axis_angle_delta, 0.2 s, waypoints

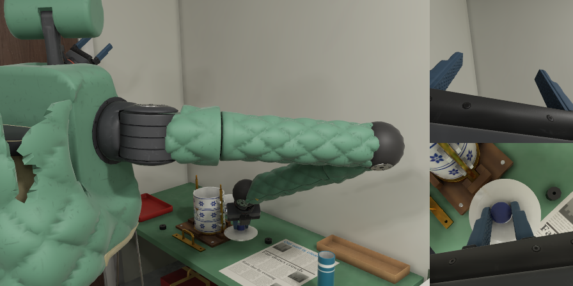R 636 -206 93, 49 32 -81, 55 -83 0, 29. L 655 374 732, 71 -36 60, -20 -93 -32, 110. Camera -752 -838 819, 85 45 -27, 45 -89 -3

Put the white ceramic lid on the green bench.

right position: -0.5 -0.1 -3.6; rotation: -0.05 -0.03 1.00 0.7; gripper: 0.0
left position: 0.0 0.0 0.0; rotation: -0.18 -0.34 0.92 0.1
